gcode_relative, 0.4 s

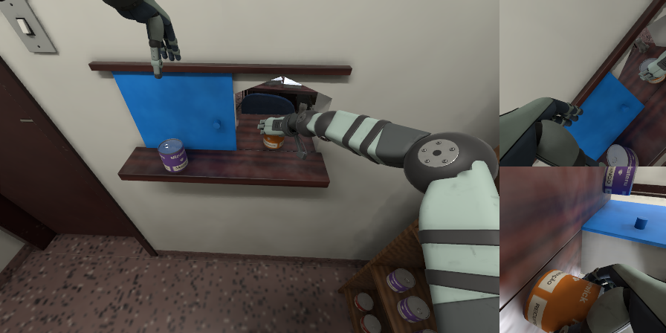R 733 -55 55, 73 -12 -67, 16 99 0, 68, tips 13 0 105, 18 80 106, 4 81 105, -10 80 102. L 549 184 340, 0 0 -100, -100 0 0, 81, tips 13 10 103, 18 -89 104, 3 -89 105, -11 -90 102. Camera 138 4 475, 71 3 -71, 5 -100 0

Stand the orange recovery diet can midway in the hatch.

T1 G91 G1 X0.0 Y0.0 Z0.0 A0.0 B0.0 C0.0 S71.5
T1 M100 (thumb) 0.0 -8.9 -0.2
T1 M100 (index) 0.2 6.6 -0.6
T1 M100 (middle) 0.2 4.8 0.0
T1 M100 (ring) 0.0 4.2 -0.2
T2 G91 G1 X-0.3 Y-0.1 Z0.1
